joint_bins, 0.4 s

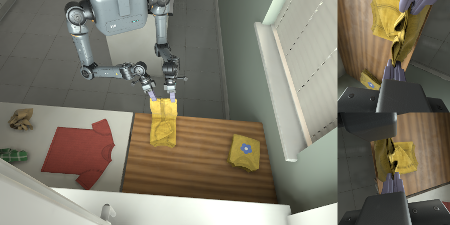R joints 13 9 -42 112 -17 -85 -5, 465 23 984, 53 19 -83, 80 -43 41, 4. L joints 9 -2 -9 110 -35 -94 -73, 522 125 987, 43 -4 -90, -80 44 -40, 5. Torso joints 518. Base. Camera 1206 -287 2093, -47 27 -84, 43 90 5

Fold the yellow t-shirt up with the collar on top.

128 129 126 129 129 128 129 3 126 128 129 130 128 128 128 11 128 172 105 128
